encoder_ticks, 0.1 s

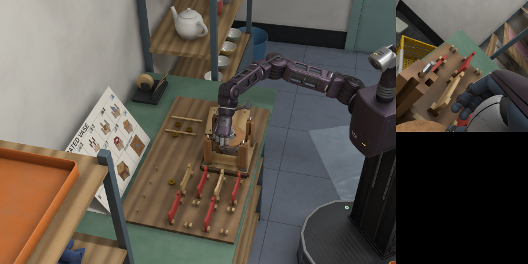R joints 108 43 -104 72 120 -58 -29, 603 -168 150, 2 1 -100, 61 79 2, 15, tips 13 26 104, 20 53 105, 5 53 106, -8 35 54, -18 33 49. Torso joints 546. Base. Camera 1174 1102 1468, -25 -70 -67, -93 37 -4
3280,2532,862,2865,3419,1389,1712,15,13,26,104,20,53,105,5,53,106,-8,35,54,-18,33,49,546,0,0,2048

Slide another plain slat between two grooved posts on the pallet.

3285,2529,866,2858,3421,1380,1712,15,13,25,104,20,52,105,5,53,106,-8,34,56,-17,33,50,546,0,0,2048
